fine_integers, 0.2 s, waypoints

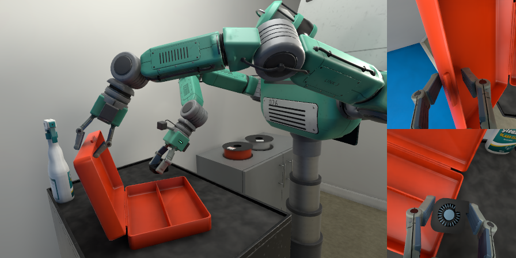R 614 4 1053, 68 13 -72, 19 -98 0, 54. L 791 129 1178, 57 0 -82, -82 0 -57, 35. Base. Camera 700 733 1340, -28 -93 -23, -95 30 -6
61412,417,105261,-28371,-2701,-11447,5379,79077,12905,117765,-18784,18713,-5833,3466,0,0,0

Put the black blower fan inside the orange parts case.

59153,5104,105105,-28495,-2337,-11481,4088,79069,12962,117742,-18787,18712,-5832,3456,-4,6,0
